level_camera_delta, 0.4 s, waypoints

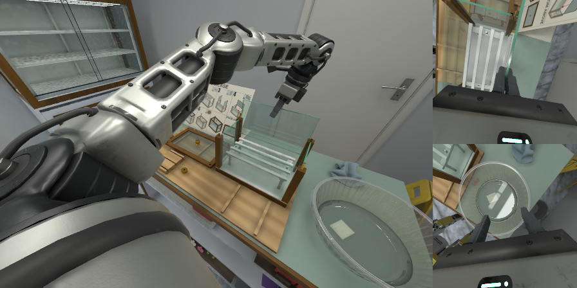R 481 243 148, -6 95 30, 98 0 20, 67. L 211 251 492, -24 96 16, 57 0 82, 4. Base. Head 47 39. Camera 513, 0 63 78, 100 0 0

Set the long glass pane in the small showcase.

R500499499501500501500 L500571498500500500496 B500500500 E500500
